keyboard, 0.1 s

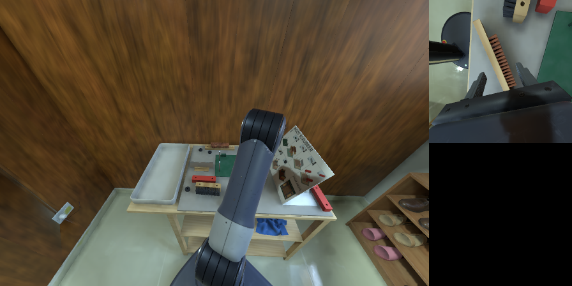R 171 658 487, -25 96 -9, -39 -2 92, 68. Base. Camera 1566, 0 61 79, 100 0 0

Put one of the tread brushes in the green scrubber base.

> f4 q2
